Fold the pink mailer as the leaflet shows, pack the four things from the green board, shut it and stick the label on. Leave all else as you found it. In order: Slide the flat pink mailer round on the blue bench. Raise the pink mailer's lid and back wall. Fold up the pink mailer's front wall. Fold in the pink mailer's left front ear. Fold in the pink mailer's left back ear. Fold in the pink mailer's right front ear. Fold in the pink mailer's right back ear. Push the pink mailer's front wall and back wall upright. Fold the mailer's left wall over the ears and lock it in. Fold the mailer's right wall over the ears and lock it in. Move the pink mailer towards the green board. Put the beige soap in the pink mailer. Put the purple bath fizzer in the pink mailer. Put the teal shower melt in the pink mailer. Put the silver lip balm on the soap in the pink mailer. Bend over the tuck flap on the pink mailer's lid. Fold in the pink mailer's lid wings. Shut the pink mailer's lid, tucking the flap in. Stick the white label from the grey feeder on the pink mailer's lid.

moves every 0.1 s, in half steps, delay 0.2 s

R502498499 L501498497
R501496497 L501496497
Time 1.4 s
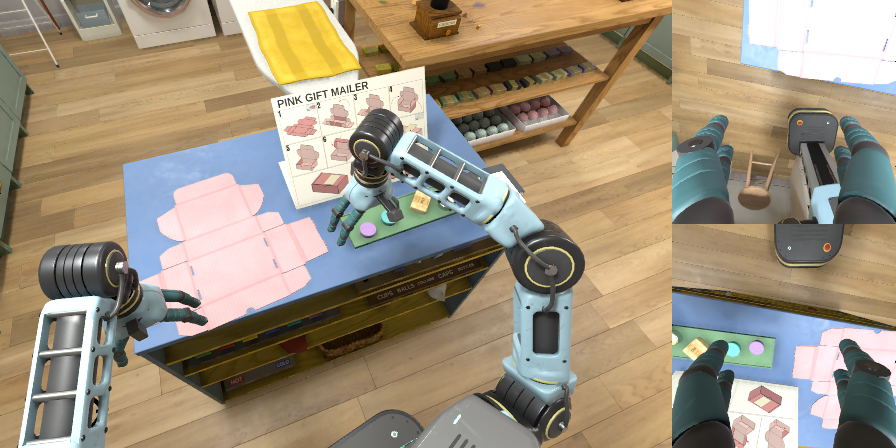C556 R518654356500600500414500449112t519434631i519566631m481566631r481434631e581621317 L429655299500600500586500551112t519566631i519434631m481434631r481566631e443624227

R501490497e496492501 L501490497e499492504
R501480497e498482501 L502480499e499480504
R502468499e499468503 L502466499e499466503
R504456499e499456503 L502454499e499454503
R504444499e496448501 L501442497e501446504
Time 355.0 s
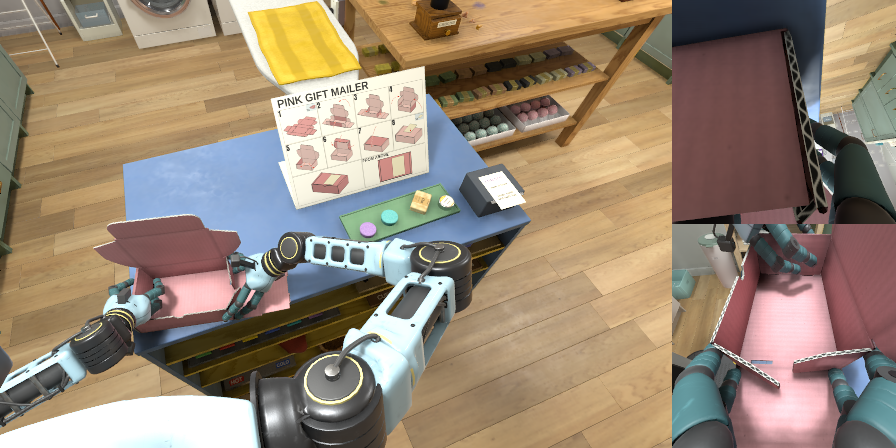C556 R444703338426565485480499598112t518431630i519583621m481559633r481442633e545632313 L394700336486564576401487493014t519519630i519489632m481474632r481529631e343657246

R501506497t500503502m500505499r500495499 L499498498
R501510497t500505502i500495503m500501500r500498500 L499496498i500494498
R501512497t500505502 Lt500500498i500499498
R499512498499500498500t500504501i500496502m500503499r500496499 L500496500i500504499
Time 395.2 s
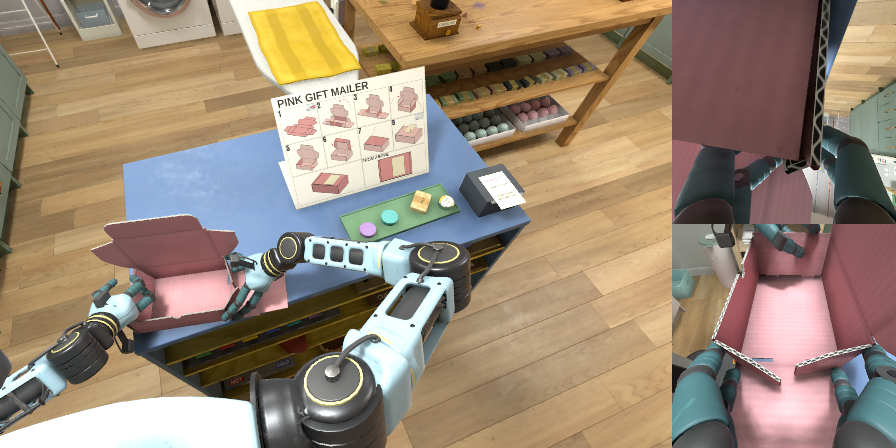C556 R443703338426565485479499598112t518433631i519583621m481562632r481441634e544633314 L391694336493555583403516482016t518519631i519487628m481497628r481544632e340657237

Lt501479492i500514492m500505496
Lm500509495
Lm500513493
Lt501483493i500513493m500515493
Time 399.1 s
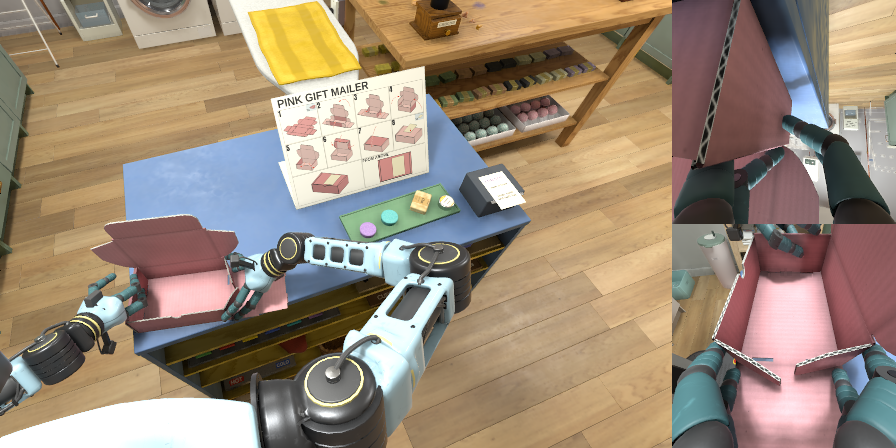C556 R443703338425565485480500598112t518433631i519583621m481563632r481441634e544633314 L388694336509553584400508506004t520504630i519484629m481493630r481544632e333649235

L492500501501500502500
hold
L492502501
L492506501
L492510502
L491516505
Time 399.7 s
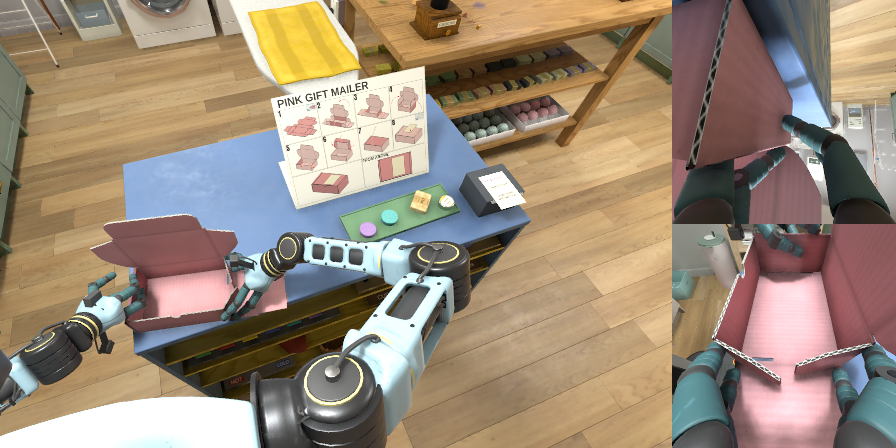C556 R443703338425565485480500598112t518433631i519582621m481564632r481441634e544633314 L388694337511553584401507509005t520504630i519484629m481494630r481544632e333648235

L492520507m500505496
L492526507m500507495
L492528509m500508495
L492528509m500511493
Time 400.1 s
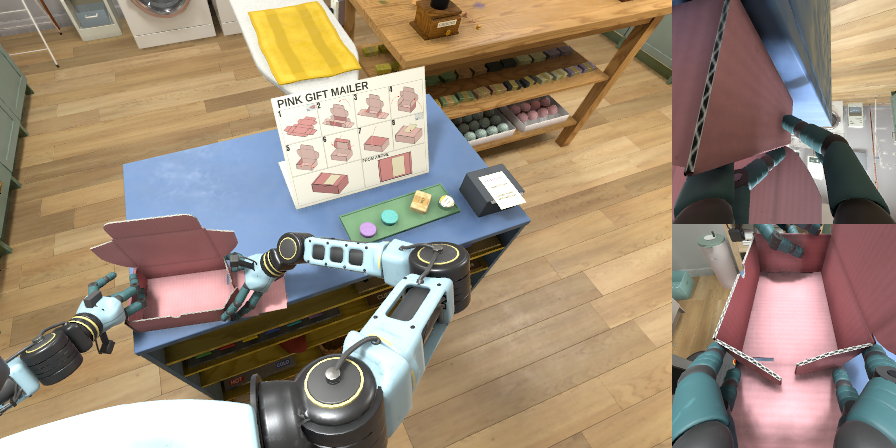C556 R443703338425565485480500598112t518433631i519583621m481564632r481441634e544633314 L388695337511552585401507509004t520504630i519484629m481494629r481544632e333649235

Lm500514493
Lm500513494
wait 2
L496528508499486492500
L500528506501476483500
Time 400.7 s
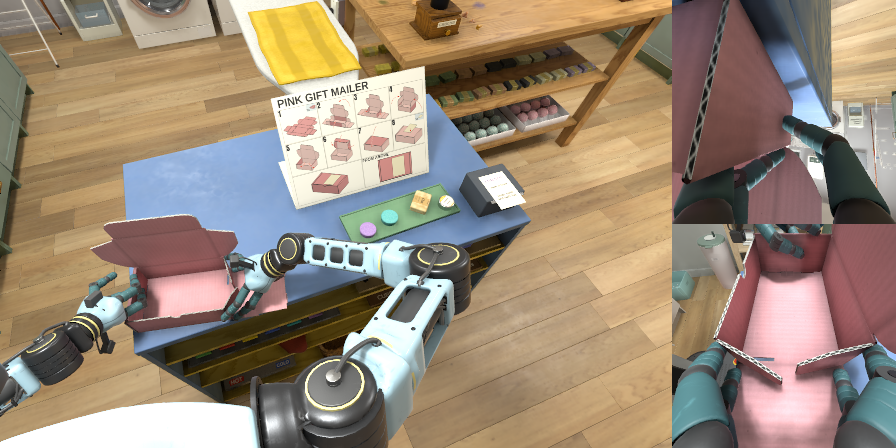C556 R443703337425565485480500598112t518434631i519583620m481564632r481442634e544633314 L388695337511552585401507509004t519504630i519484628m481494628r481544632e334649235

L500528506501476483500
hold
L499528509
Lm500509497
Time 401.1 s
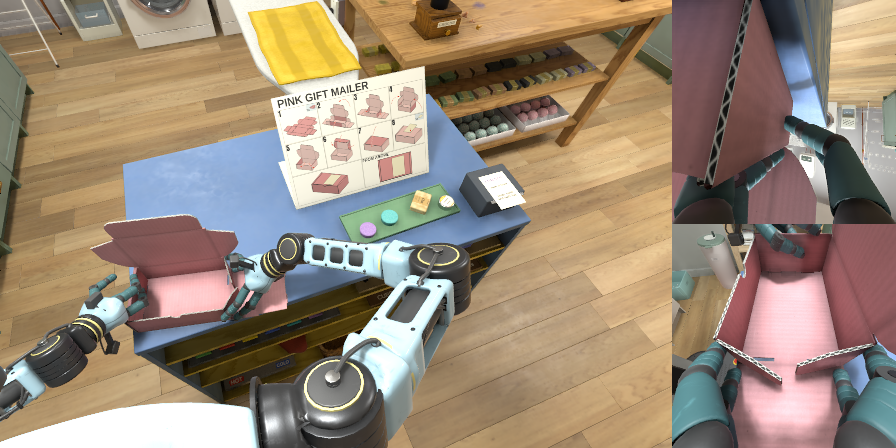C556 R443703337426565485481500598112t518434631i519583620m481564632r481442634e544633314 L389695337508550586401512501004t519506630i519486628m481493629r481544632e335652234

Lm500511496
hold
Lt500502500i500501499m500512496
Lt500514501i500493499m500512495
Lt500515500i500494498m500513495
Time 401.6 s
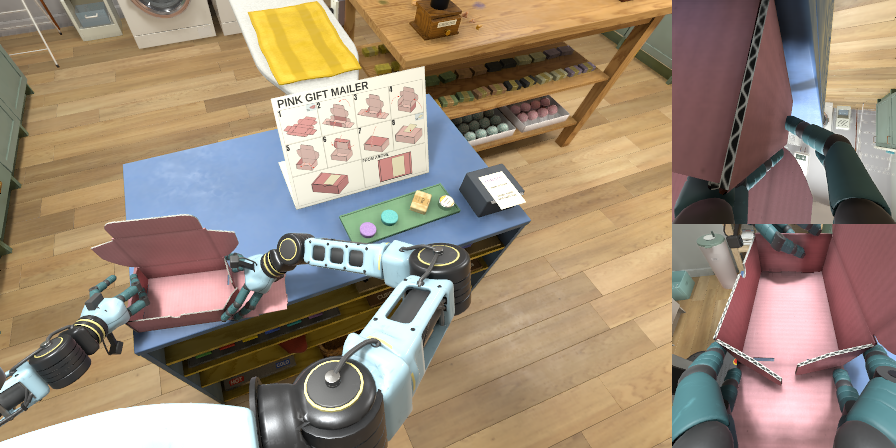C556 R443703337426565485481500598112t518434631i519583620m481564632r481442634e544633314 L389695337506549587401514499004t519507630i519486628m481492629r481544632e336653233

Lt500515500i500494498m500513494
Lt500503500i500495500m500511496
Lt500495500i500498501m500510497
Lt500492500m500508499
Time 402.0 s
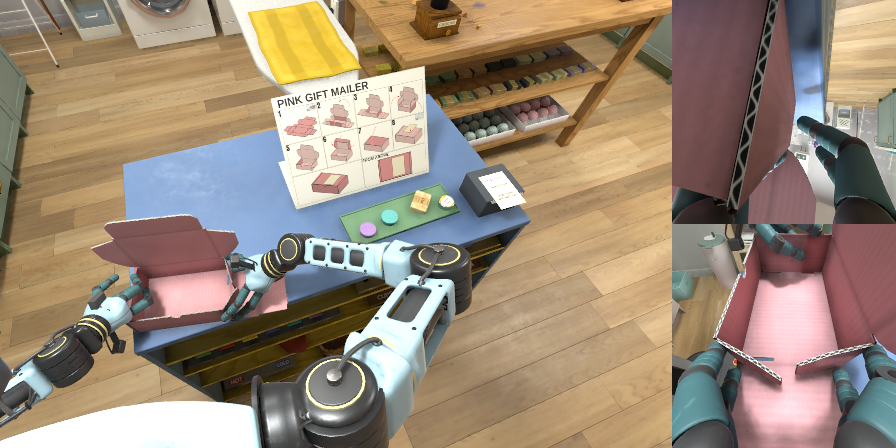C556 R443703337425565485481500598112t518434631i519583620m481564632r481442634e544633314 L390695337507549587401515499027t519523630i519480626m481496627r481544632e337653234

Lt500494500m500507500
Lm500507500
Lt500498500m500507500
hold
Lm500509498
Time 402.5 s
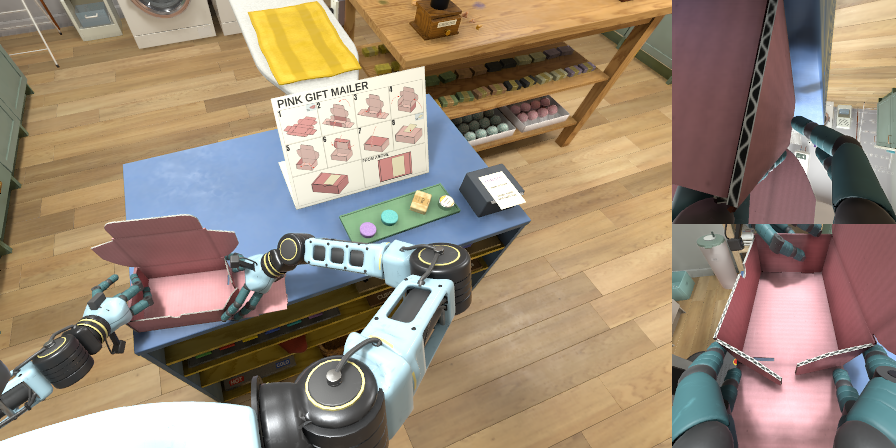C556 R443703337425565485481500598112t518434631i519583620m481564632r481442634e544633314 L390695337507548587401515499020t519515631i519479627m481495629r481544632e337653233

Lm500510497
Lm500511496
Lm500512494
L491526505494496500500m500513493
L497524505487486498500m500514492e509510520
L501522504480476498500t500500501m500514492
L503522503480476498500
Lm500513494
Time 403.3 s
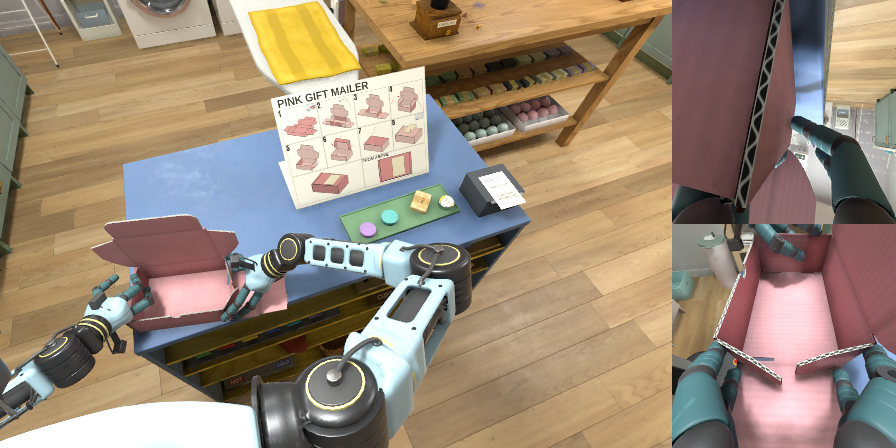C556 R443703337425565485481500598112t518434631i519583620m481564632r481442634e544633314 L390695337505550587401515497019t519514631i519479627m481496628r481544632e337654234

Lt501496499m500511495
L494524502493496498500t501492497m500509497
hold
hold
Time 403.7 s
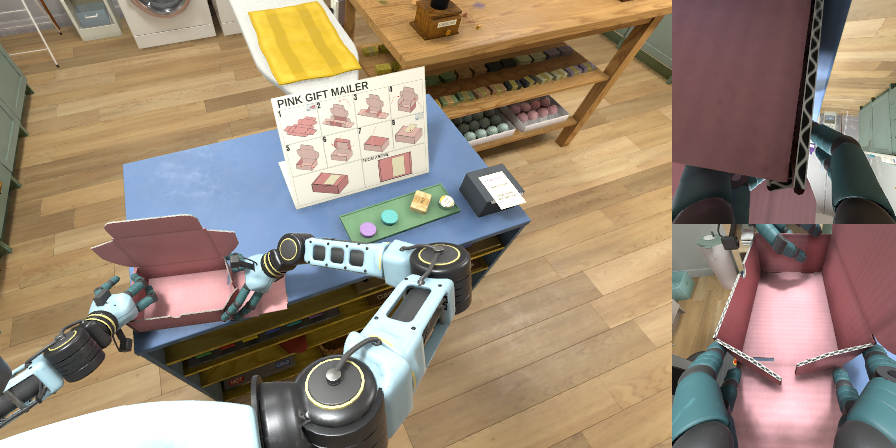C556 R443703337425565485481500598112t518434631i519583621m481564632r481442634e544633314 L391695337498554584402515488022t519517632i519479627m481497627r481544632e339656237

L494520502489498497500
L496514501480496496500
L496512501473492496500
L498510501470486493500
L498510501470480493500
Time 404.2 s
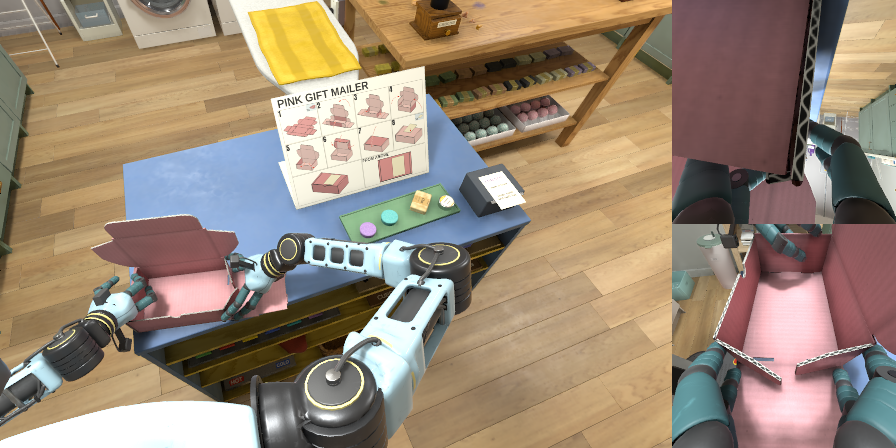C556 R443703337425565485481500598112t518434631i519583620m481564632r481442634e544633314 L391695337498556583402515488021t519516632i519479627m481497627r481544632e339655238

L500510500470476491500
L500508500470474493500
L499508498470474493500
hold
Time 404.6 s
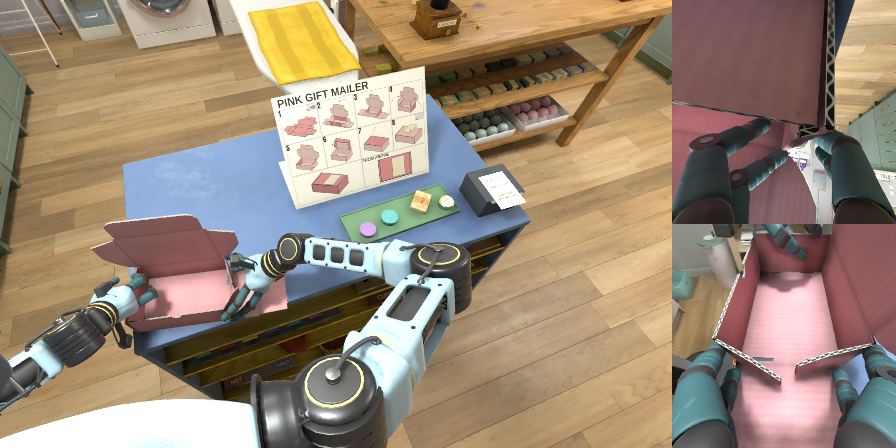C556 R443703337425565485481500598112t518433631i519583621m481564632r481441634e544633314 L391695337493568573404516477024t519519633i519479627m481497627r481544632e341657244

Lt500489495m500500502
L495512497t500482492m500502502
Lt500479490m500504501
Lt501476489m500507500
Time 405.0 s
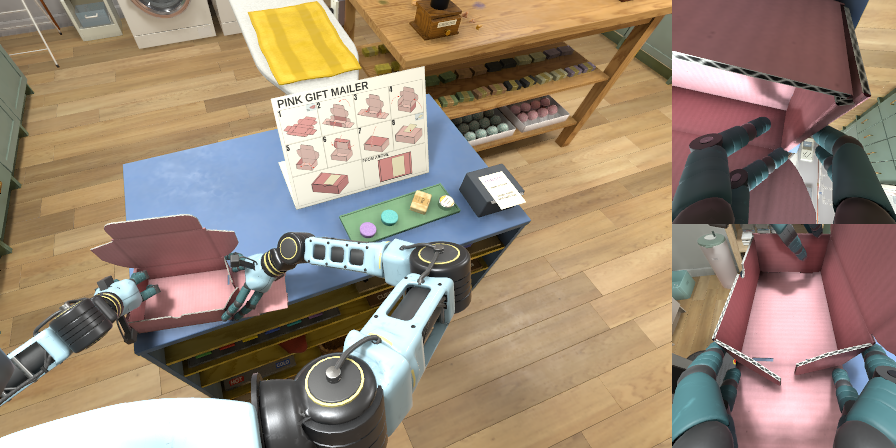C556 R443703338426565485480500598112t518433631i519582621m481564632r481441634e544633314 L391695337489573567406515468026t518521633i519479627m481497626r481544632e343658247

Lt501473487m500507500
Lt501477492i500506502
Lt501476490i500511498m500507500
Lt501475489i500515494m500507500
Li500515493m500507500
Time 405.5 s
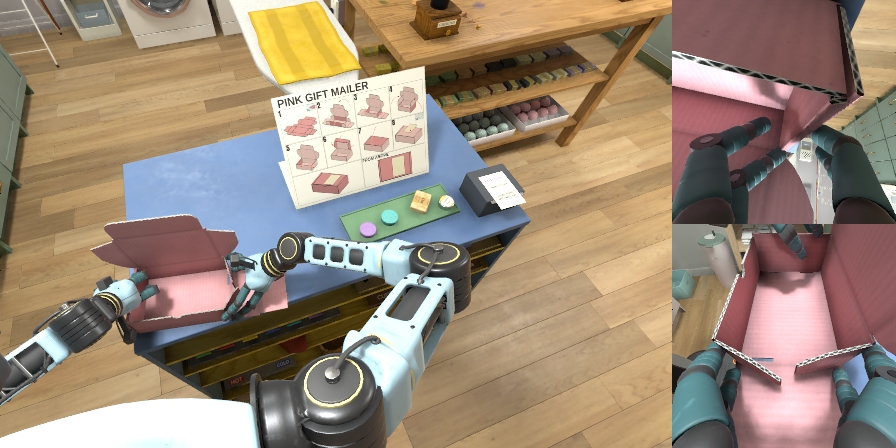C556 R443703338426565485480500598112t518433631i519582621m481564632r481441634e544633314 L391695337489573567406515468021t518518633i519481628m481495627r481544632e343658247

Li500514493
Li500513492
Li500513491m500507500
Li500513491
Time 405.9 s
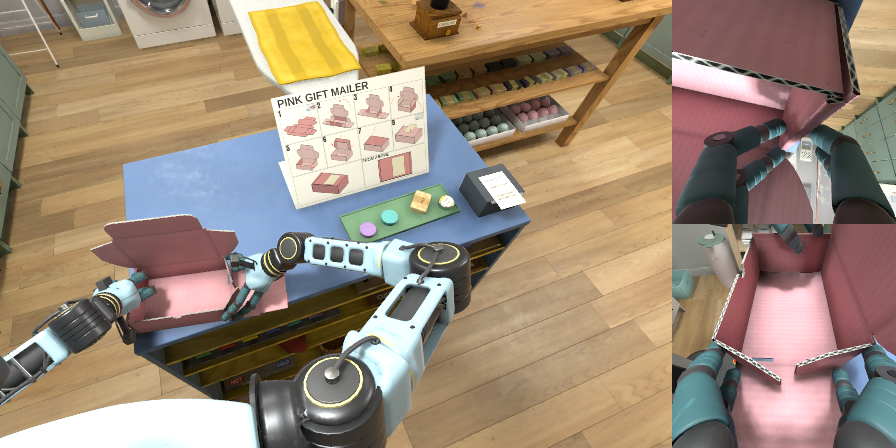C556 R443703338426565485480500598112t518433631i519582621m481564632r481441634e544633314 L391694337489573567406515468006t519517633i519495622m481494628r481544632e343658247

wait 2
L500508500496498501500
L500504500500502506500
L499500498503504510500
L499496498504506511500
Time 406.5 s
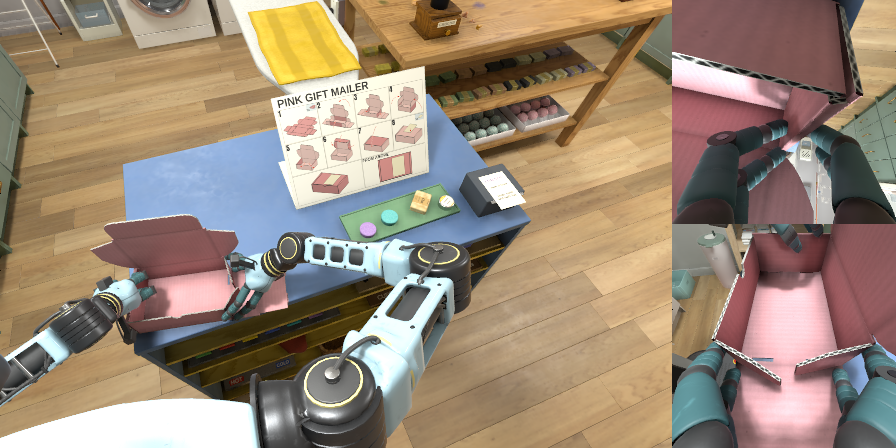C556 R443703338426565485480500598112t518433631i519582621m481564632r481441634e544633314 L391694337488573567406514468004t519518633i519497621m481495628r481544632e343658247

L499494498503504510500m500502500
Lm500502499
Lm500503499
Lm500504498
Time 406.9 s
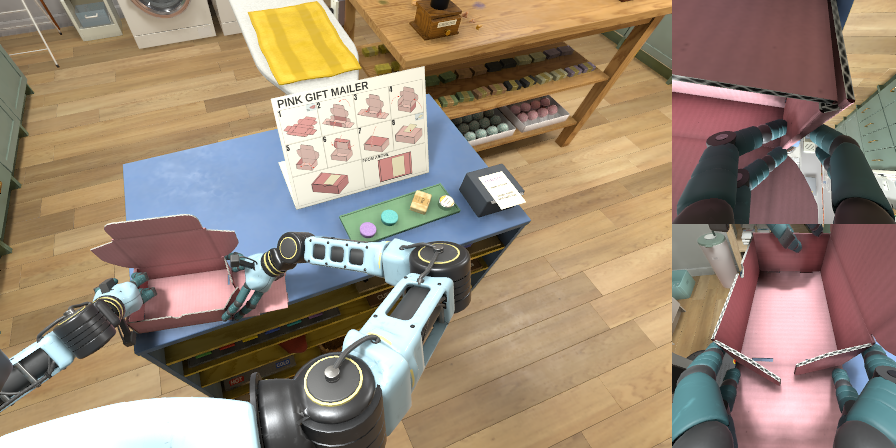C556 R443703338426565485480500598112t518433630i519582621m481563632r481441634e544633314 L391694337486570570404509472004t520516633i519497621m481496628r481544632e343658247

Lm500506498
Li500514491m500507498
Lm500512493
Lm500514492
Lm500513492
hold
hold
Lm500512493
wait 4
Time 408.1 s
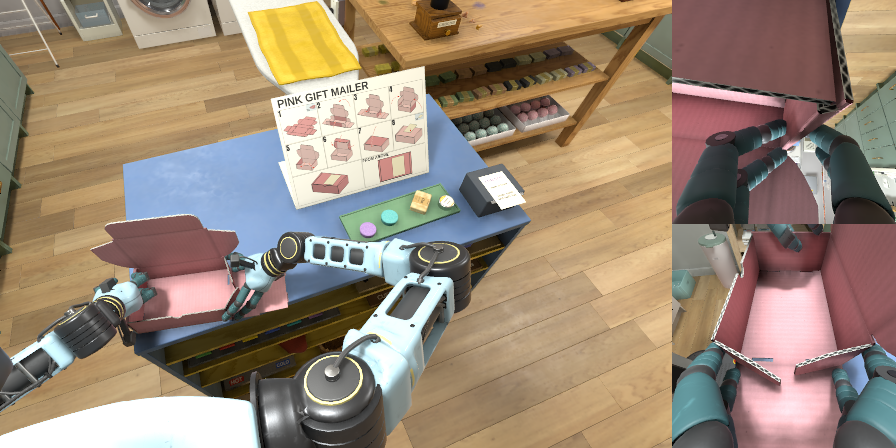C556 R443703338426565485480500598112t518433630i519582621m481563632r481441634e544633313 L391694337485570570404508472004t520516633i519496621m481496628r481544632e343658247

Lm500502501
Lm500504501
Lm500506501
Lm500507500
Lm500508499
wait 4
L496498499505502496500
L495498497515504495500
L492502496521506493500
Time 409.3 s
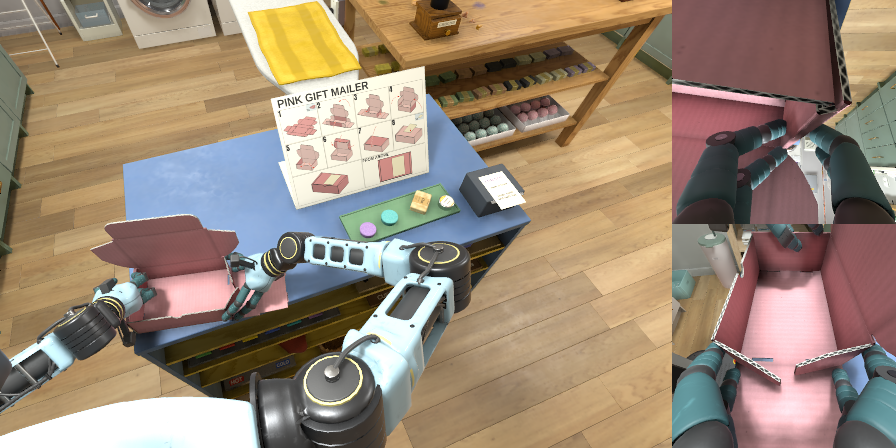C556 R443703338426565485480500598112t518433630i519582621m481563632r481441634e544633313 L391694337485569571404508472004t520516633i519497621m481497629r481544632e343658246

L493504498523506494500
L494512500520506496500
L495516504516504497500m500498498
L496520506512502498500m500495499
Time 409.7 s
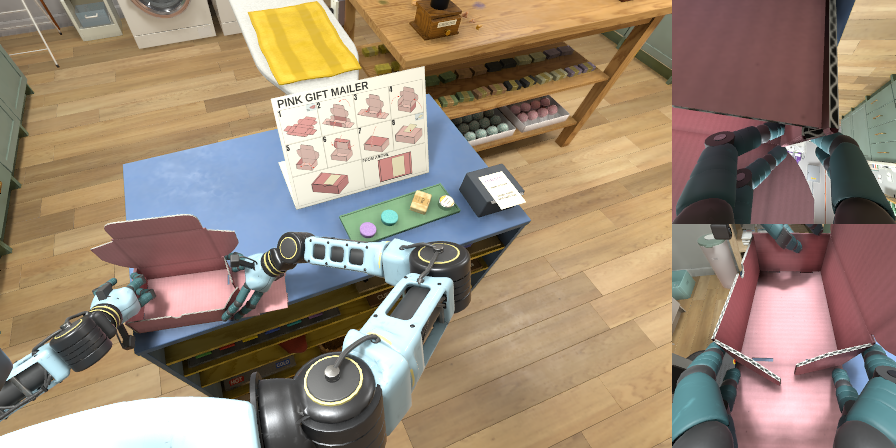C556 R443703338426565485480500598112t518433630i519582621m481563632r481441634e544633313 L391694337489561578404513477004t520515632i519495622m481496631r481544632e341657242

L496522506m500493499
L497522505t499479490m500496498
Lm500501497
L497520505m500507496
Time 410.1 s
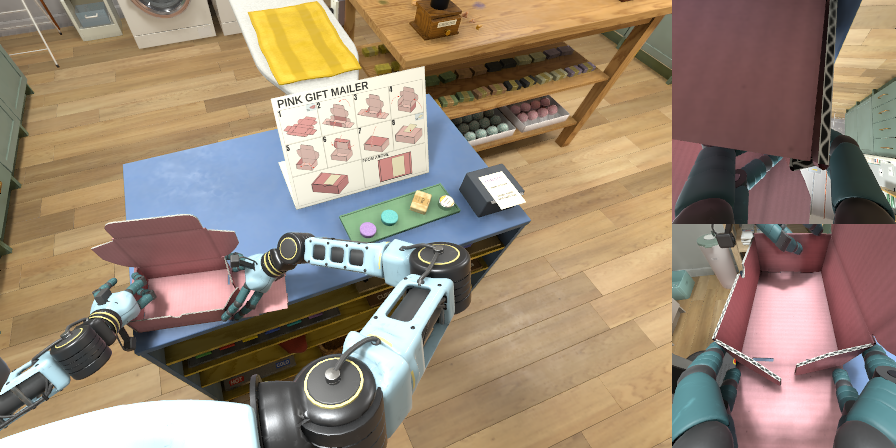C556 R443703338426565485480500598112t518433631i519583621m481564632r481441634e544633314 L390695337491556582404515479004t519514631i519494621m481491629r481544632e341657239

hold
hold
L497510499511500496500
L496500495520500491500m500507501
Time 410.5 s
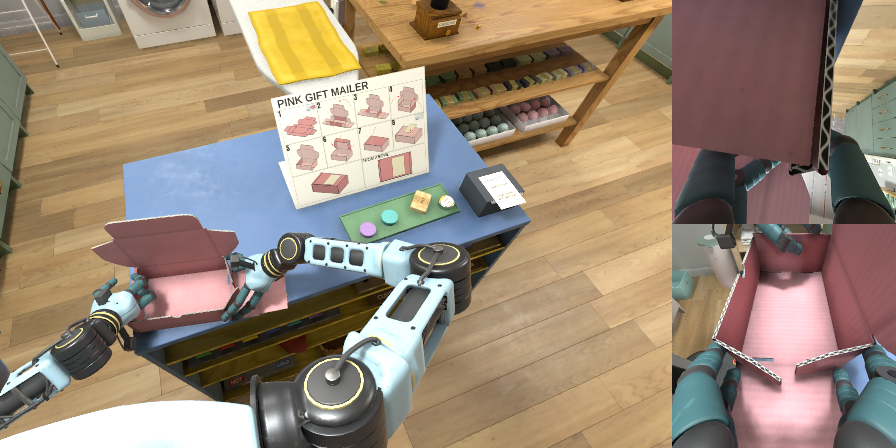C556 R443703338426565485480500598112t518433631i519583621m481564632r481441634e544633314 L390695337491556582404515479004t519514631i519494621m481494627r481544632e341657239

L496500493522500491500
L498500494m500507500
Lm500509499
Lm500511496
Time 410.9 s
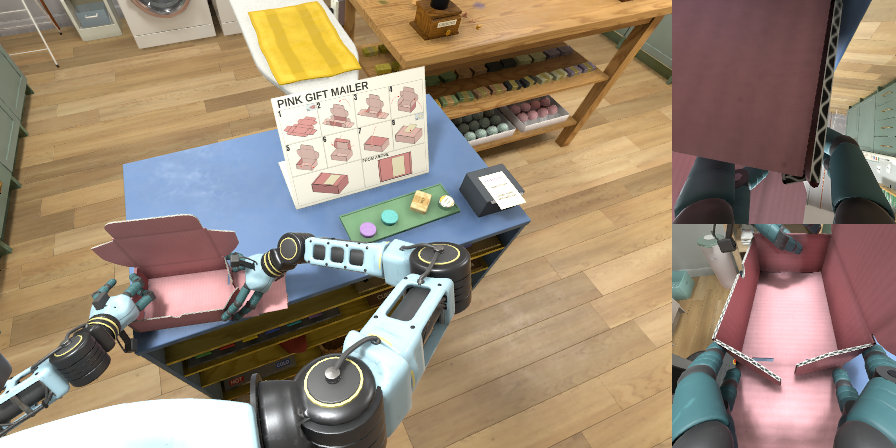C556 R443703338426565485480500598112t518433631i519583621m481564632r481441634e544633313 L390694336492549587404521480004t519513631i519493622m481495630r481544632e340657236

Lm500512493
hold
L498504501500500500500
L499508503497500499500m500494501
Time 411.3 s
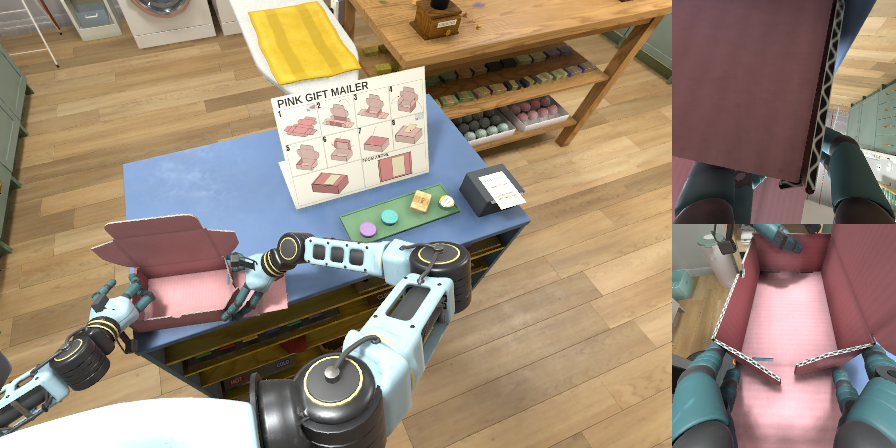C556 R443703338426565485480500598112t518433631i519582621m481564632r481441634e544633313 L390694336493548587404521480005t520514631i519493622m481500628r481544632e340657235

L499512503494500500500
L499518504491500499500
L499520504489500499500
L499520504
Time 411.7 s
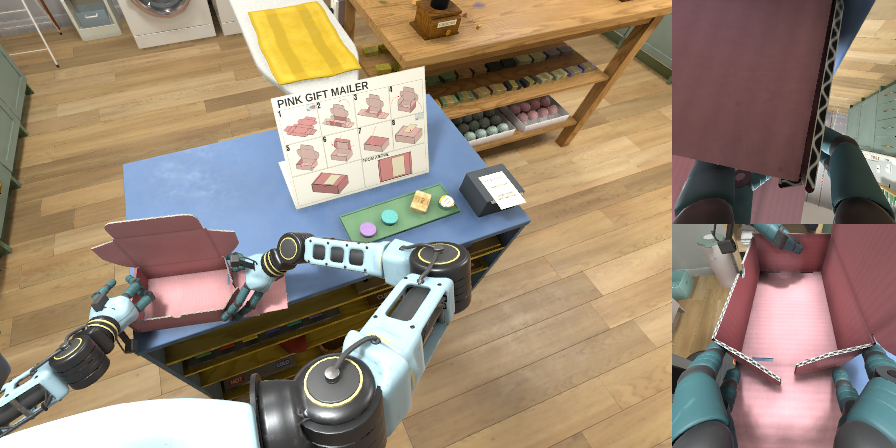C556 R443703338426565485480500598112t518433631i519582621m481564632r481441634e544633314 L390694336493550586404521480004t519513631i519493622m481499627r481544632e340657236

Lm500499501
L499520503
L499520503497502499500m500498502
Lm500498503
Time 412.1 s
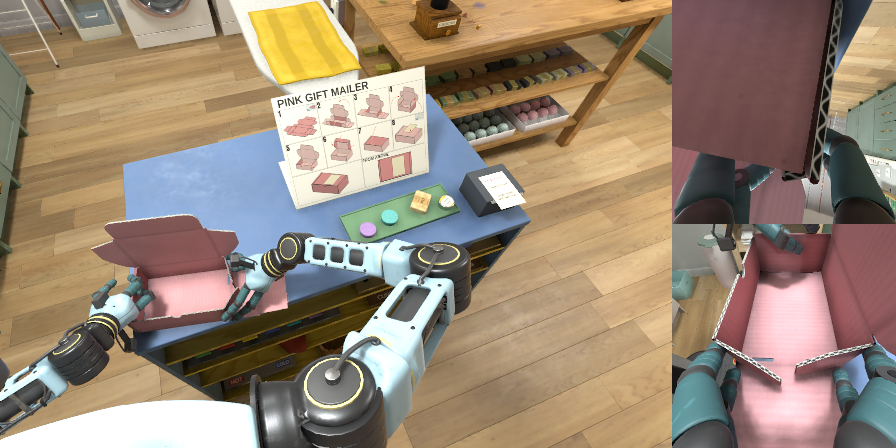C556 R443703338426565485480500598112t518433631i519583621m481564632r481441634e544633314 L390695337493553585404521479004t519513631i519493622m481498627r481544632e340657237

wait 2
Lt500496497i500500501m500496503
Lt500517500i500489505m500495504
Lt500516499m500493504
Lt500517500i500490505m500492505
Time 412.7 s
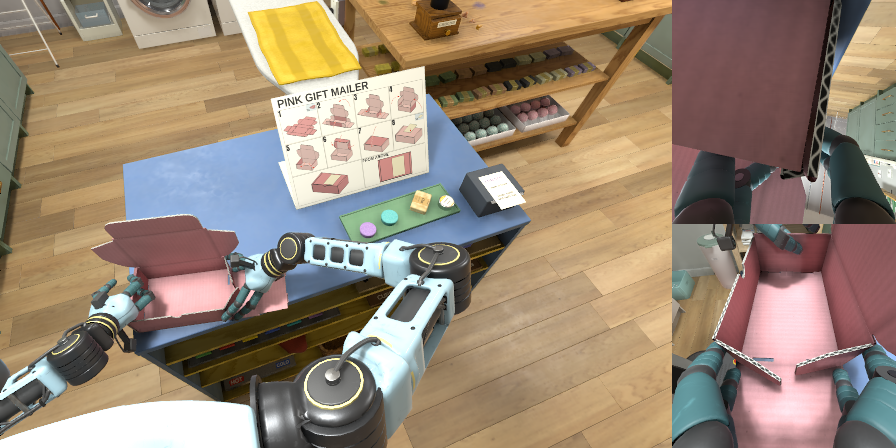C556 R443703338426565485480500598112t518433631i519583621m481564632r481441634e544633314 L390695337493553585404521480006t519515631i519492622m481499627r481544632e340657237

Lt500514500i500497503m500490505
Lt500507500i500503500m500489505
Lt500502500i500505499m500488505
Lm500487505
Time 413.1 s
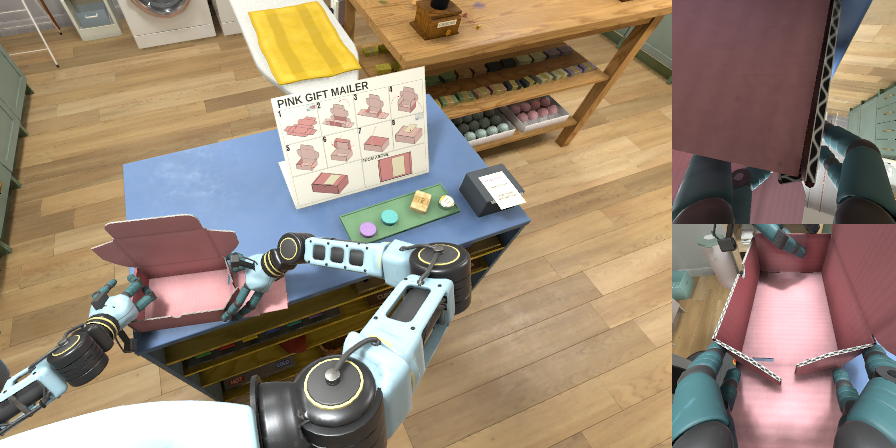C556 R443703338426565485480500598112t518433631i519583621m481564632r481441634e544633314 L390695337493552585404521480034t519533631i519483627m481498627r481544632e340657237

hold
Lm500489505
Lm500490505
Lm500492505
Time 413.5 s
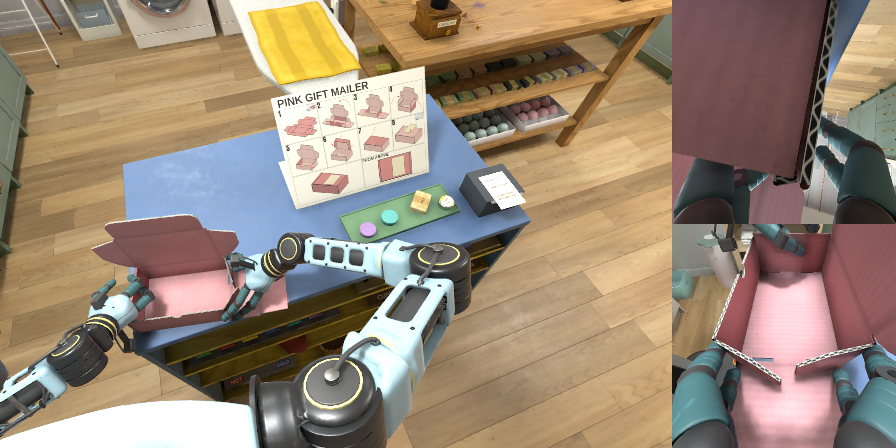C556 R443703338426565485480500598112t518433631i519583621m481564632r481441634e544633314 L390695337493552585404521480032t519535631i519487626m481497627r481544632e340657236

Lm500494504
Lm500495504
L501520504494500502500m500496504
L502520506493500511500m500496504
L502520506490500520500m500496504
L502520506490500520500
Lm500494504
Lm500491505
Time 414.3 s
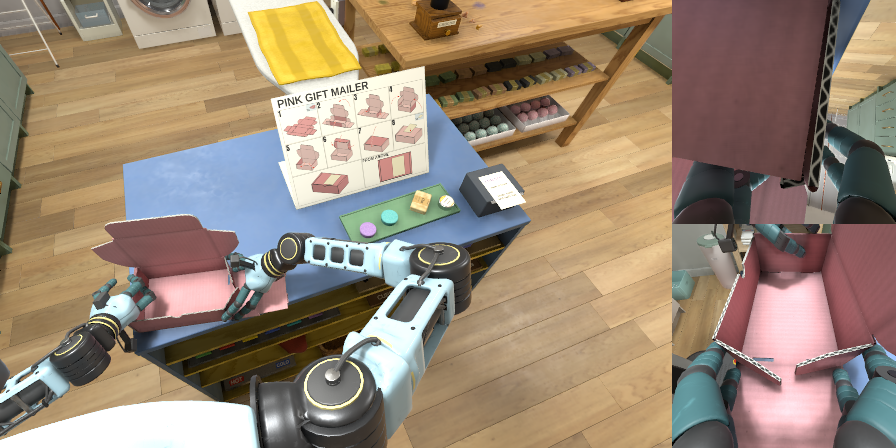C556 R443703337426565485480500598112t518433631i519583621m481564632r481441634e544633314 L390695337491552585404517480032t519535631i519487626m481499627r481544632e341658237

Lm500487506
Lm500484507
hold
Li500502499
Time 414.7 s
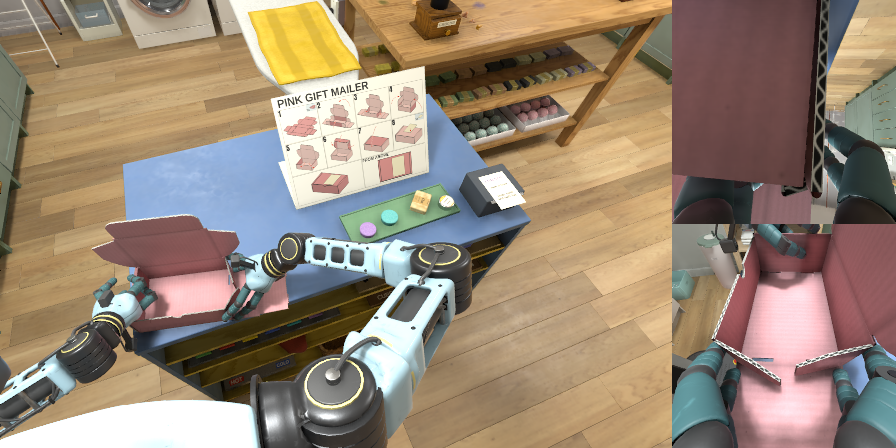C556 R444703337426565485480500598112t518433631i519583621m481564632r481441634e544633313 L390695337488553584403511479032t519535631i519487626m481501626r481544632e342658239

Li500504498
L501512502i500505498m500484506
L501508502i500506497
L501504502i500507497
L503500501496500499500i500508497
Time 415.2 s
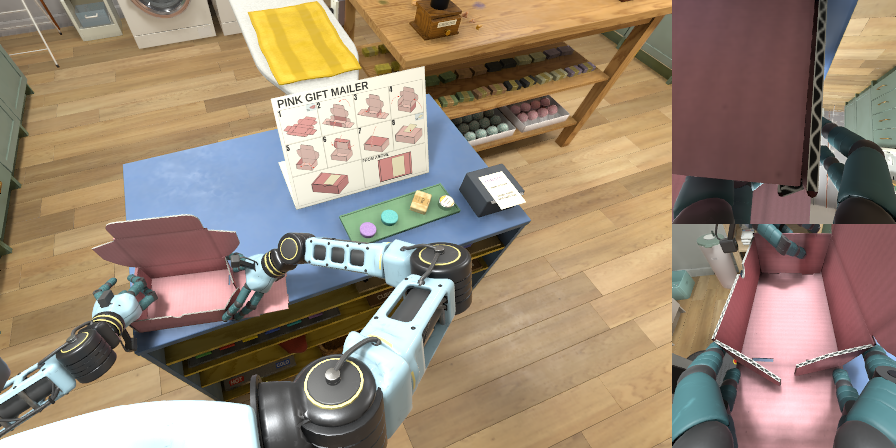C556 R444703337426565485480500598112t518433631i519583621m481564632r481441634e544633313 L390695337488553584403511479032t519535631i519487626m481501626r481544632e342658239

L502496499496500499500
L504492499493500498500
L504488499487498498500i500499500m500497502
L504486499480494496500m500497503
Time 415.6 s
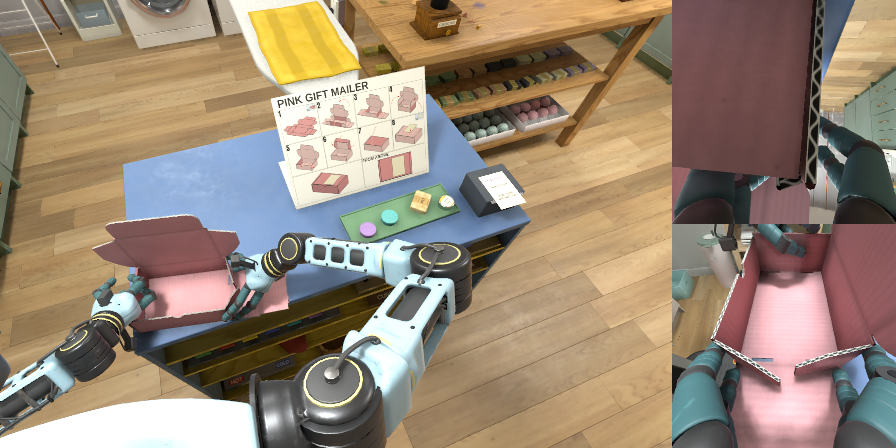C556 R444703338426565485481500598112t518432630i519582621m481564632r481440634e545633313 L390695337488554583403511478030t519535631i519488626m481499626r481544632e342658239

L504486499471490495500i500498500m500498503
L503488497467488496500i500501499m500499503
L501492497473492496500i500504498m500501500
Li500507497
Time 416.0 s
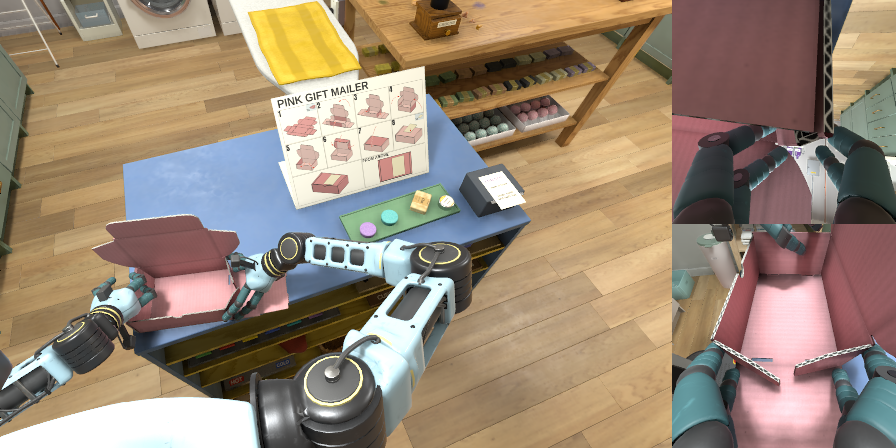C556 R443703338426565485480500598112t518432630i519582621m481563632r481440634e545633313 L390693337486563576404510474034t519535631i519485627m481496629r481544632e342658244

Li500510496m500501498
Li500512495
Li500513494
Li500513495
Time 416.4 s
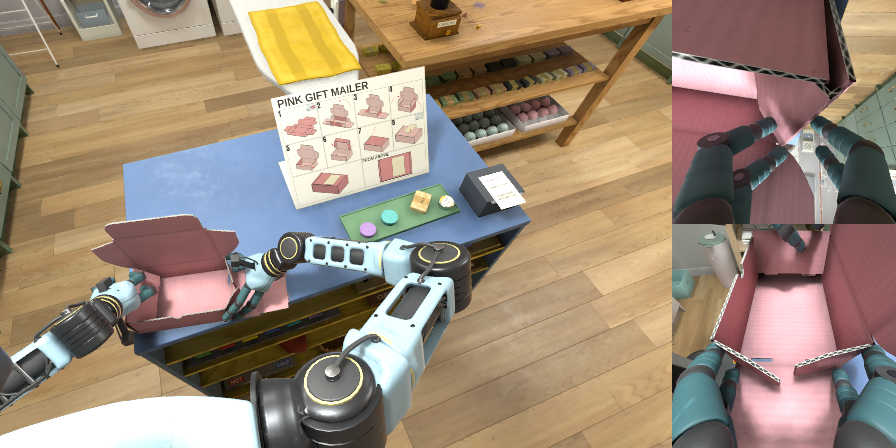C556 R443703338426565485480500598112t518432630i519582621m481563632r481440634e544633313 L391692337485570570405509471033t519535631i519486626m481497629r481544632e343658246

Lt500489500i500512495
Lt500485500
Li500509496
Li500508496
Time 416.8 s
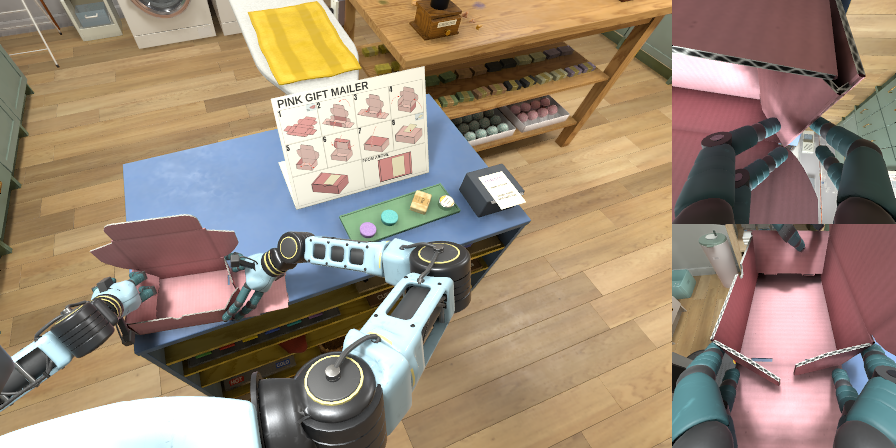C556 R443703338426565484479500598112t518432630i519582621m481563632r481440634e544633314 L391692337485570570405510471021t519527631i519490626m481497628r481544632e343658246

Li500506497
Lt499497500i500505497
Lt499496500i500504497
Lt499495500i500504497
Li500504497
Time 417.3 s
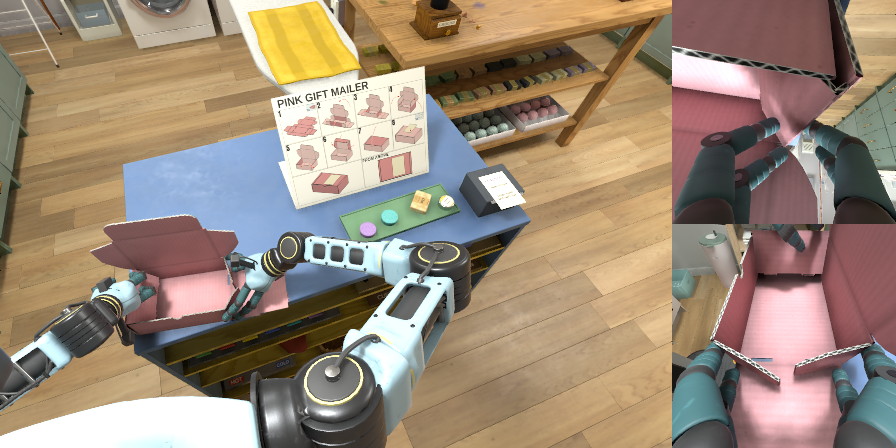C556 R443703338426565484479500598112t518432630i519582621m481563632r481440634e544633314 L391692337485570570405509470016t519520631i519488626m481497628r481544632e343658246

Li500504498
Lt500498500i500505498
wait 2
L499504498508502498500
L499508498516502492500
L499510498524504490500
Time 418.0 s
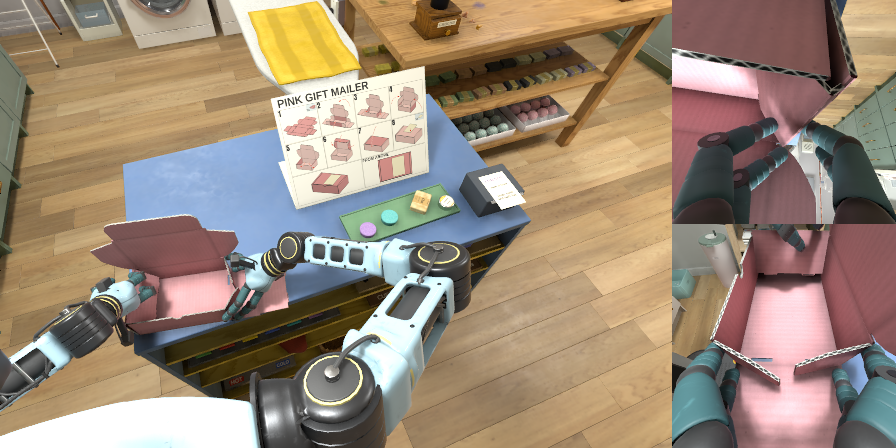C556 R443703338426565485479500598112t518432630i519582621m481563632r481440634e544633314 L391692336485570570405509470016t518518632i519487626m481497628r481544632e343658246

L499512498526504489500
L501512497
L501510497511502494500
hold
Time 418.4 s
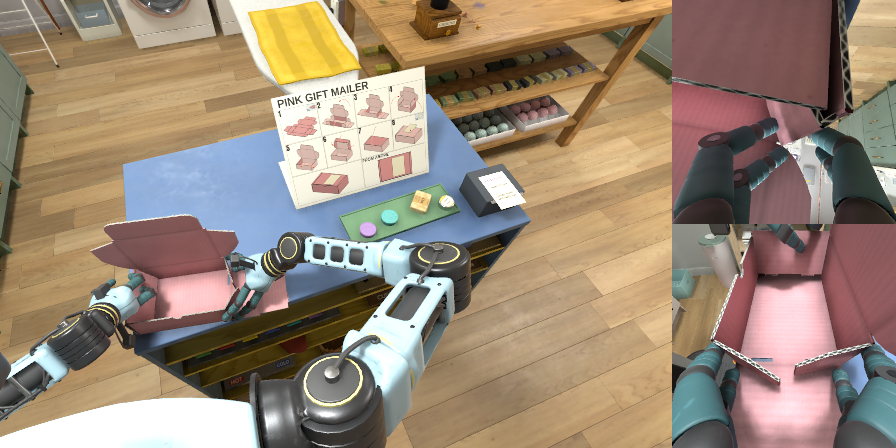C556 R443703338426565485480500598112t518432630i519582621m481563632r481440634e544633314 L390693336489562577405517473014t518518632i519488625m481497628r481544632e342658242

hold
hold
hold
L501508502497500499500
L501514504495502497500
